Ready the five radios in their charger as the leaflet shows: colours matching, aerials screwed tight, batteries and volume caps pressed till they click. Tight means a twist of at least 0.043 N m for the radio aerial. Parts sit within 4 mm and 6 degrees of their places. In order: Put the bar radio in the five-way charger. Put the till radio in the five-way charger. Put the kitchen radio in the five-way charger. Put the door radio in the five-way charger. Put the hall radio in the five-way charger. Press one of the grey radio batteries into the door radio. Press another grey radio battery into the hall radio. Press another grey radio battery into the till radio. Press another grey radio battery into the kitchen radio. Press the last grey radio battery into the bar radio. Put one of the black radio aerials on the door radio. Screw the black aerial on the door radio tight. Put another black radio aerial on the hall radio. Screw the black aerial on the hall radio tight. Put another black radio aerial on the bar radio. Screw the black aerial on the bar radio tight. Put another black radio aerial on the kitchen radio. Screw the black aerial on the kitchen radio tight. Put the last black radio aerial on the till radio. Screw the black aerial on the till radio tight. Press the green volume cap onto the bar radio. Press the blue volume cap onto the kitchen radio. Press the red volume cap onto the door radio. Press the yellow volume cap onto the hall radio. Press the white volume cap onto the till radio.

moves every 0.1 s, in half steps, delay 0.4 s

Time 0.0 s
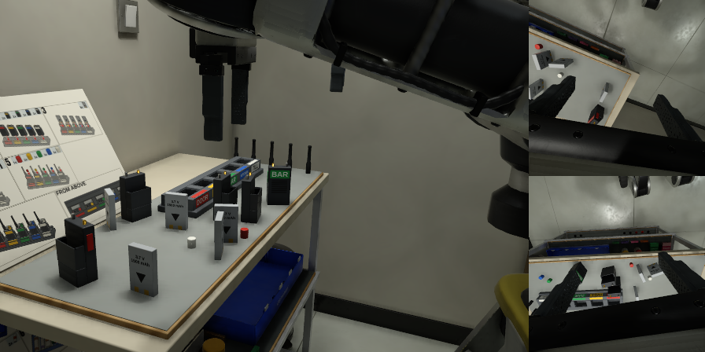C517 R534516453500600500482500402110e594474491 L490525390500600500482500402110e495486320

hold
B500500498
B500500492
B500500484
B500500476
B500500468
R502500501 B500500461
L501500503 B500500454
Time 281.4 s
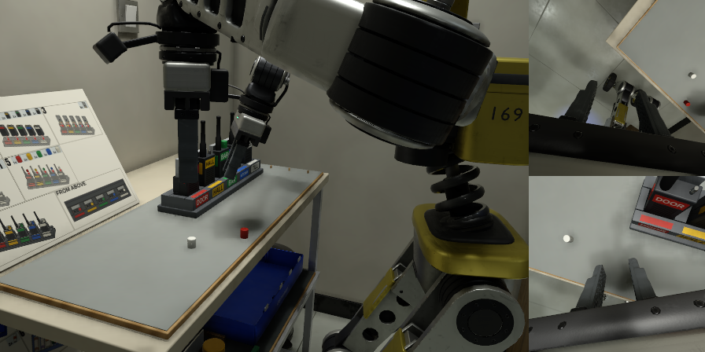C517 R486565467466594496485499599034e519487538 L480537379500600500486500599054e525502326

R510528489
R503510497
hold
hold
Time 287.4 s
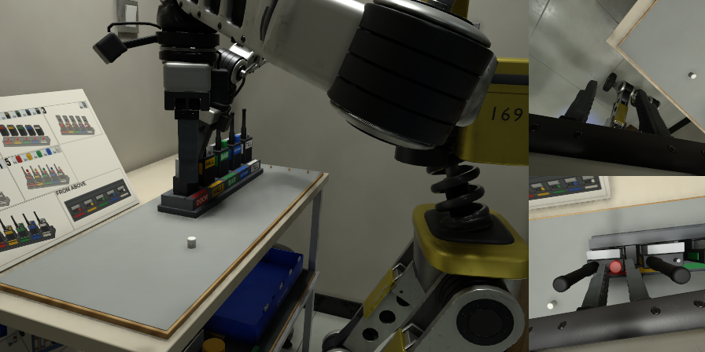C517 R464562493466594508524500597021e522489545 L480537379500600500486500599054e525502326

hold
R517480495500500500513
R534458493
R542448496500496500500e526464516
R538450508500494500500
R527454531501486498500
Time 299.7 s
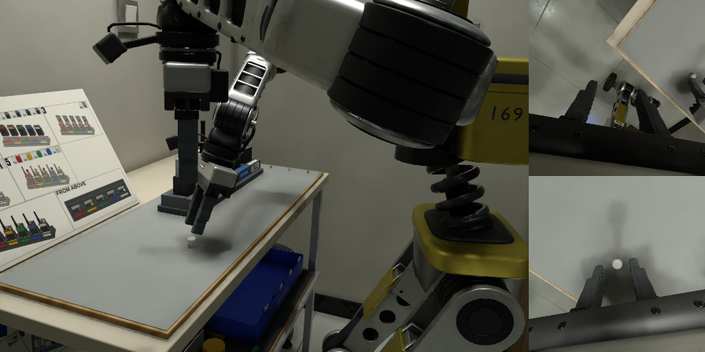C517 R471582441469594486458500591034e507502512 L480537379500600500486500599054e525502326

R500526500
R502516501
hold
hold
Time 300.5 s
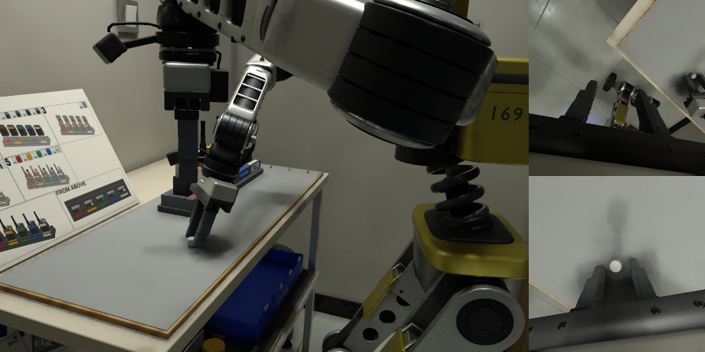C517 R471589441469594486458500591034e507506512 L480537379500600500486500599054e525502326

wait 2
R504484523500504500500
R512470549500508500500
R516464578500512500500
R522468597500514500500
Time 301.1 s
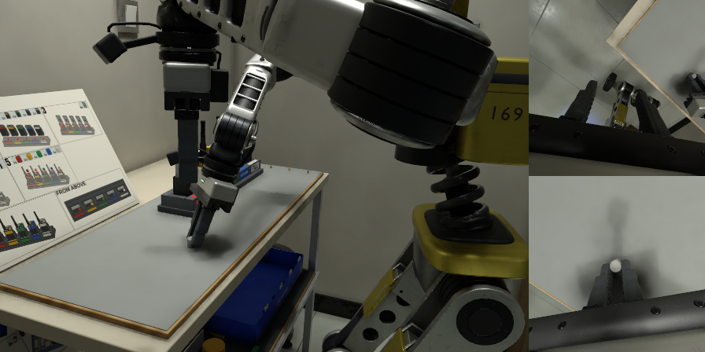C517 R471589441469594486458500591015e507506512 L480537379500600500486500599054e525502326

R526468608500516500500e537460590
R528468610501518498500
R527468612501518498500
R527468612501518498500
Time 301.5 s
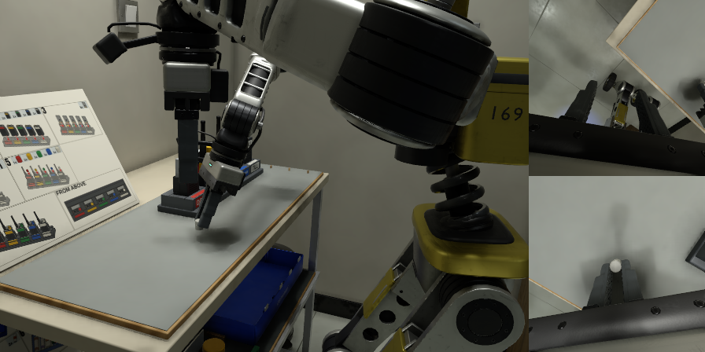C517 R474583454468594488464500593015e509502521 L480537379500600500486500599054e525502326

R525468612500518500500e571476584
R525468612500516500500e580478578
R527468612501516498500e589484576
R527468612503518499500
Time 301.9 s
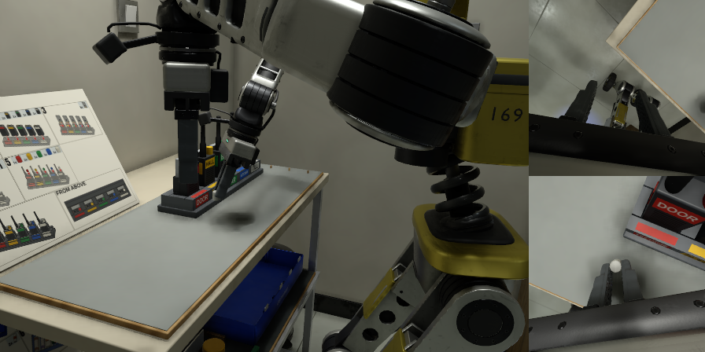C517 R480576477466594492477500597015e519494541 L480537379500600500486500599054e525503326

R527468612503518499500
R525468612501518498500
R525468612500518500500
R527468612500516500500
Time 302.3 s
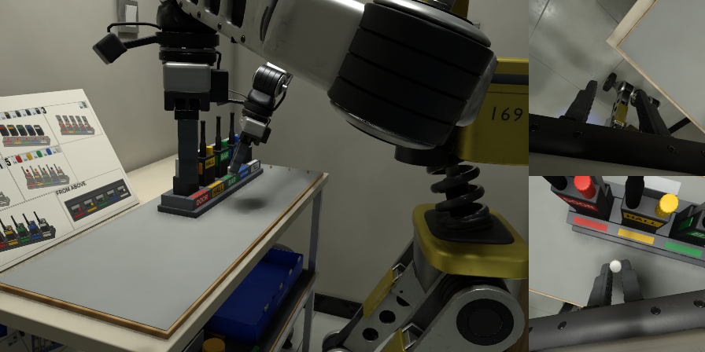C517 R486569501466594495489501599015e536490559 L480537379500600500486500599054e525502326

R527468612503516499500
R525468612503518499500
R525468612501518498500
R526468610500518500500
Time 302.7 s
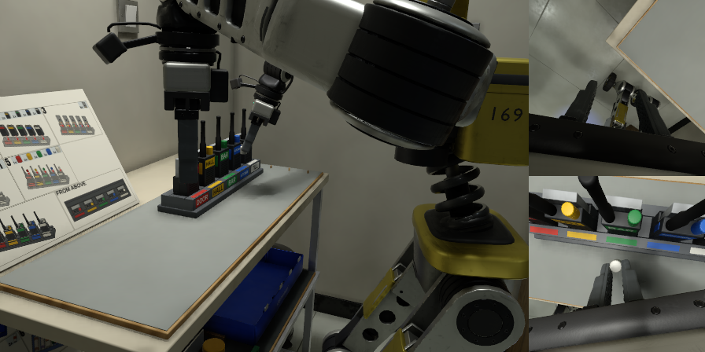C517 R492562525465594500502501600015e559493571 L480537379500600500486500599054e525503326

R522472597500516500500
R513480581503512499500
R491496560503508499500
R471510543
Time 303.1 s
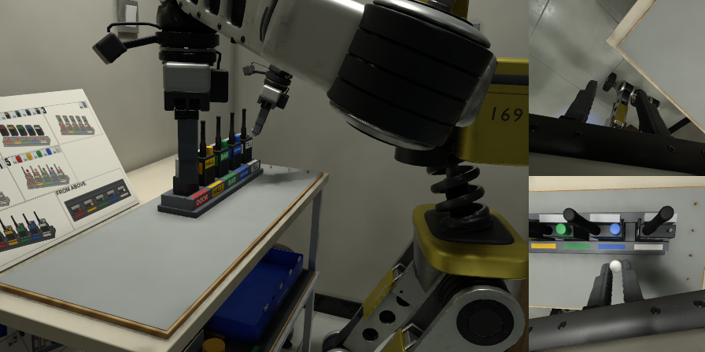C517 R498555549466594504514501599015e580501576 L480537379500600500486500599054e525503326

R460520528
R459522519
R472514511
hold
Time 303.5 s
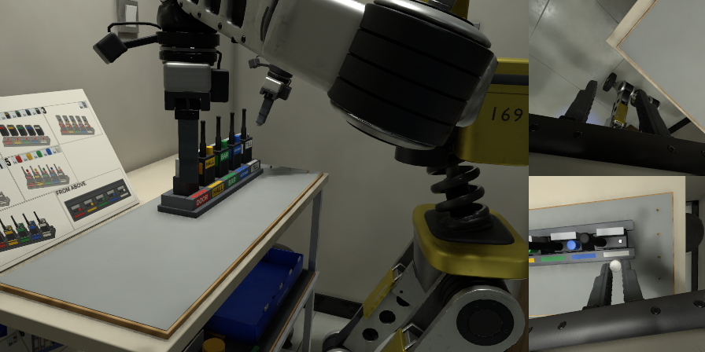C517 R498552564467594507522500597015e588505576 L480537379500600500486500599054e525503326

R500500500
hold
R500502500
R501506498500502500500
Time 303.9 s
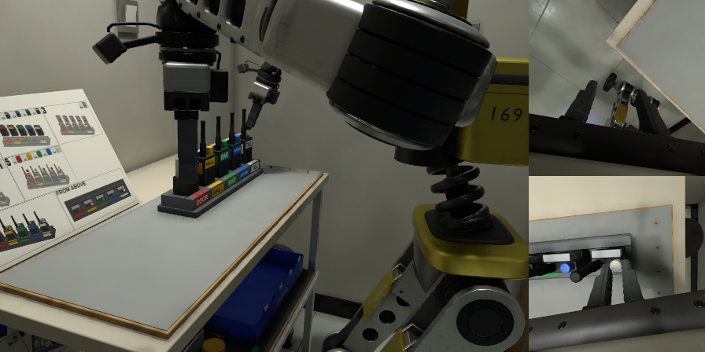C517 R491556568467594508522500597015e581502576 L480537379500600500486500599054e525503326

R503512499
R501516498
R500518500
R500516500
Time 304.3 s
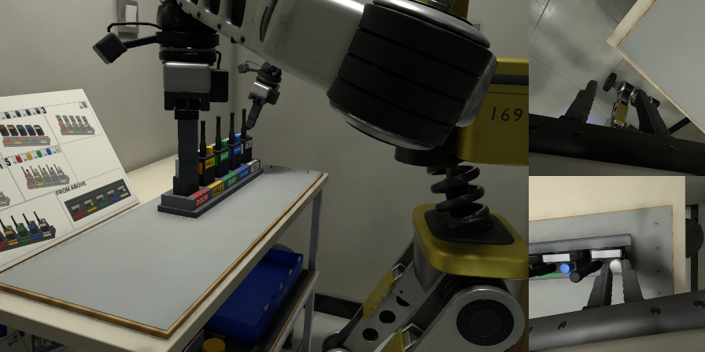C517 R492556568467594508523500597015e581502576 L480537379500600500486500599054e525503326

R500514500
R500514500
R500514500
R500516500
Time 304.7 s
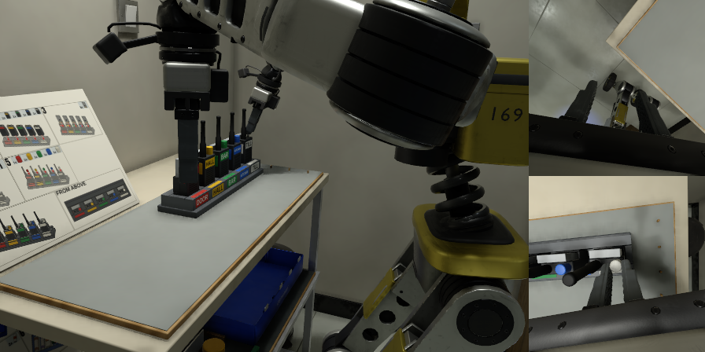C517 R492559568467594508523500597015e581503576 L480537379500600500486500599054e525503326

R500522500
hold
R502520501
R502512501
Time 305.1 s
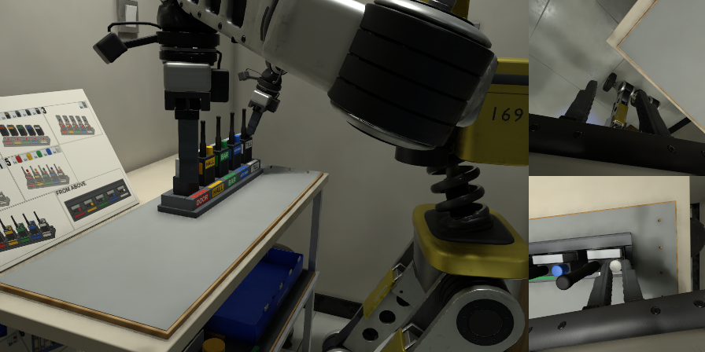C517 R492561568466594508523500597015e581503576 L480537379500600500486500599054e525503326

R502504501
hold
hold
hold
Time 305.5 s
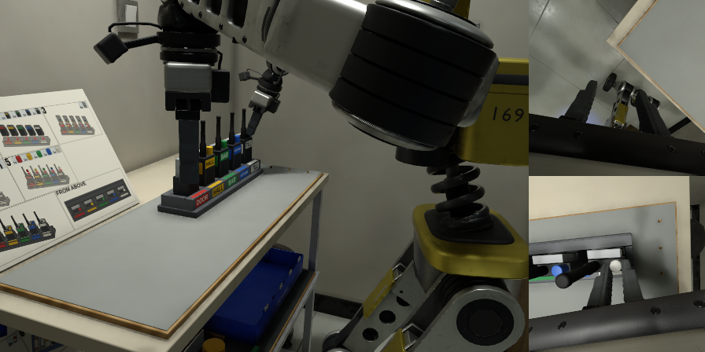C517 R492561568465593508523500597015e581504576 L480537379500600500486500599054e525503326

hold
R500500500500500500500
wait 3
R500500500500500500510
R500500500500500500506
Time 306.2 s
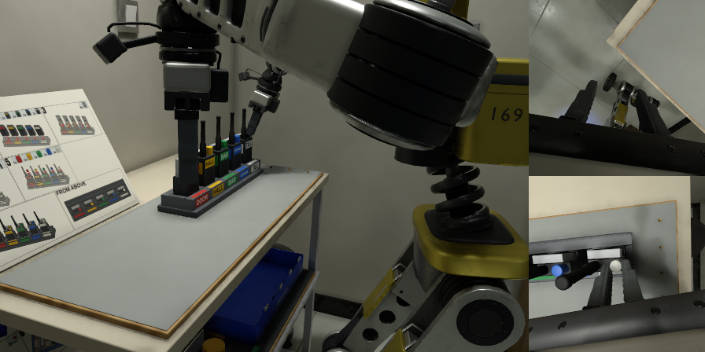C517 R492561568466594508523500597015e581503576 L480537379500600500486500599054e525503326

hold
hold
hold
hold
R518482498500500500529
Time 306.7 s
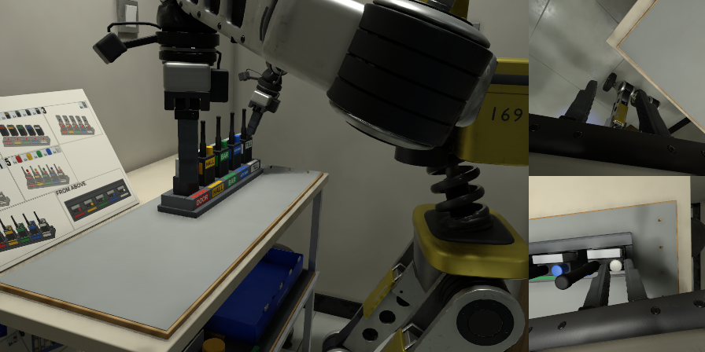C517 R492561568466594508523500597021e581503576 L480537379500600500486500599054e525503326

R534460493
R540444491
R532436493
R513426499
R493412502
R480400503
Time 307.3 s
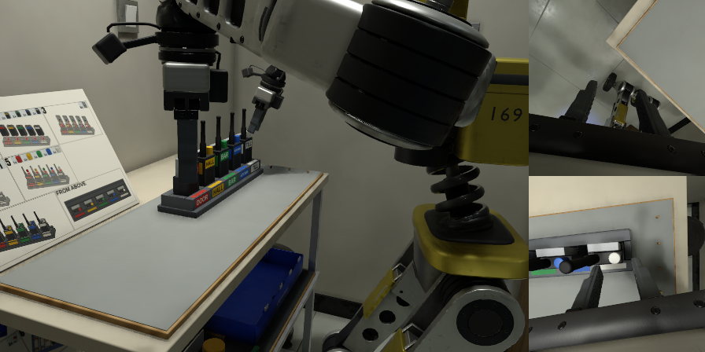C517 R496555567466594508523500597050e587505576 L480537379500600500486500599054e525503326

R477396504
R476398506
R476404506e460448492
R482424504e469454491
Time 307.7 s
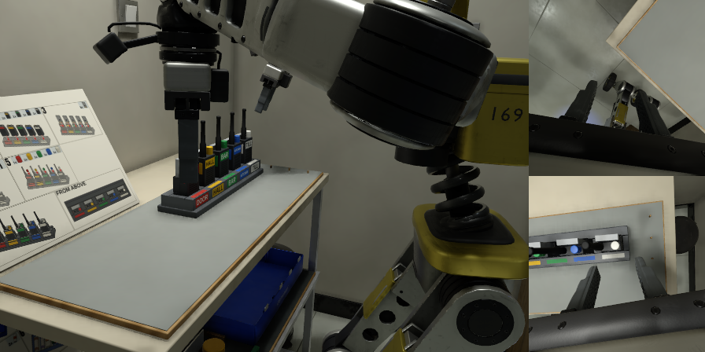C517 R499541566466594508523500597050e587504576 L480537379500600500486500599054e525503326

R487444501e475470493
R493472502
hold
hold
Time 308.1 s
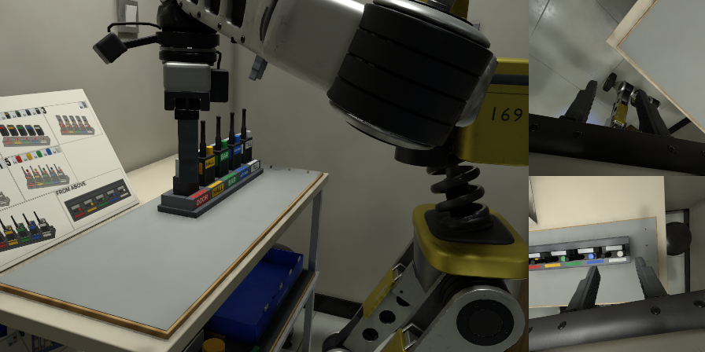C517 R494519568466594508523501597050e578495575 L480537379500600500486500599054e525503326

R500500500
hold
hold
hold
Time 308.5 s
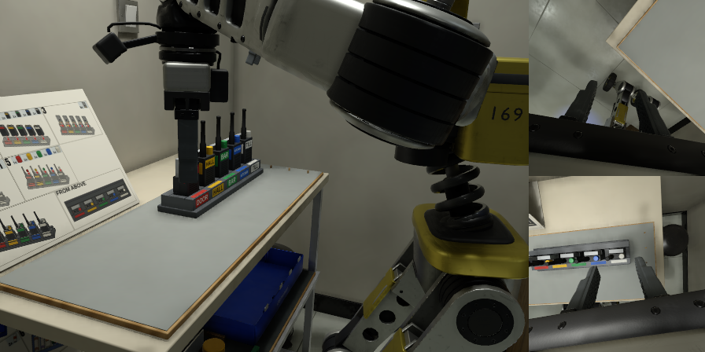C517 R492511568466594508523500597050e575491574 L480537379500600500486500599054e525502326

hold
hold
hold
hold
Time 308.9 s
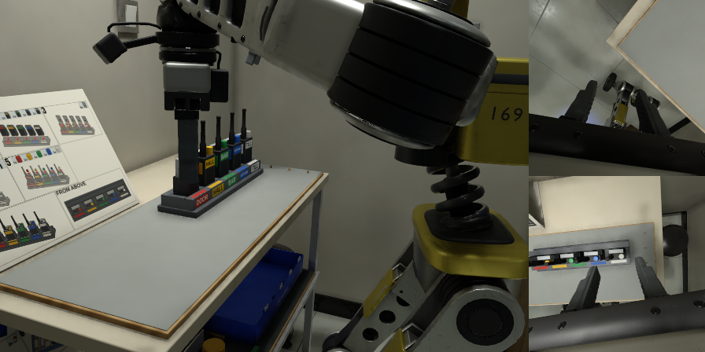C517 R492511568466594508523500597050e575491574 L480537379500600500486500599054e525502326

hold
hold
hold
hold
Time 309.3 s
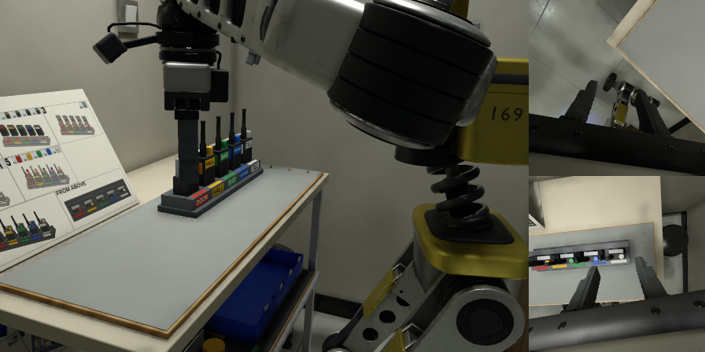C517 R492511568466594508523500597050e575491574 L480537379500600500486500599054e525502326

done
